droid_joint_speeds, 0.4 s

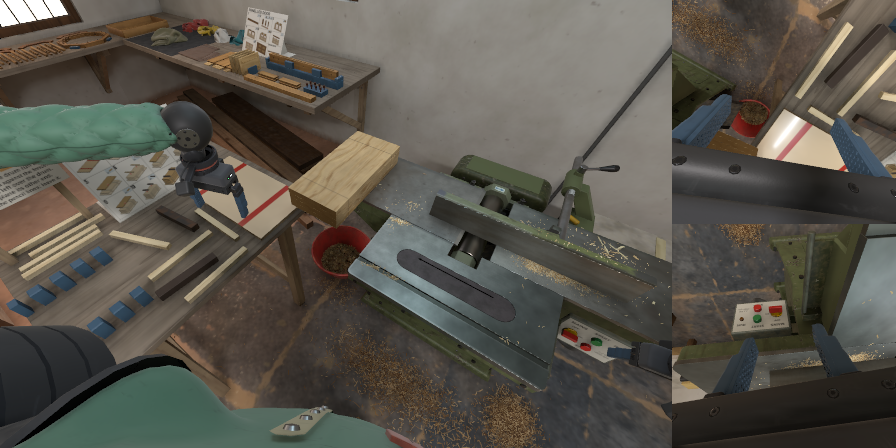R joints 38 97 -78 130 40 -44 68, 475 -557 926, 40 -6 -91, 17 99 0, 61. L joints 113 83 -122 135 85 -82 51, 505 415 1107, 0 1 -100, 0 100 1, 110. Torso joints 824. Base. Head 16 49. Camera 131 21 1580, 63 18 -75, 27 -96 0

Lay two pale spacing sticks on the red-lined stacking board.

[0.10, -0.34, 0.29, 0.20, 0.53, -0.53, -0.01, 0.00, 0.00, 0.00, 0.00, 0.00, 0.00, 0.00, 0.00, 0.00, 0.000, 0.000, 0.000, 0.000, 0.00, 0.00]
